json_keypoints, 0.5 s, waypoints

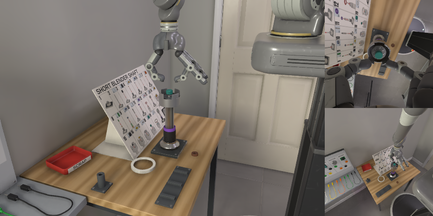R 441 29 1063, 0 0 -100, -99 -17 0, 33, tips 0 -29 158, 30 125 157, 0 27 160, -30 124 157. Base. Camera 142 885 1326, 33 -86 -38, -94 -35 -1
{"arm": {"points": [441.7, 29.5, 1183.2, 467.7, 33.7, 1063.2, 415.3, 24.6, 1063.3], "thumb": [0.0, -29.4, 157.7], "index": [30.3, 124.6, 156.8], "middle": [0.0, 27.1, 160.5], "ring": [-30.3, 124.5, 157.2]}, "base": [0.0, 0.0, 0.000]}

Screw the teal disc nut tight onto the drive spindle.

{"arm": {"points": [441.6, 29.4, 1183.2, 524.1, 43.1, 1063.0, 358.6, 15.2, 1063.4], "thumb": [0.0, -90.4, 176.2], "index": [30.3, 124.7, 156.7], "middle": [0.0, 85.2, 178.9], "ring": [-30.3, 123.7, 157.3]}, "base": [-0.2, 0.0, 0.000]}
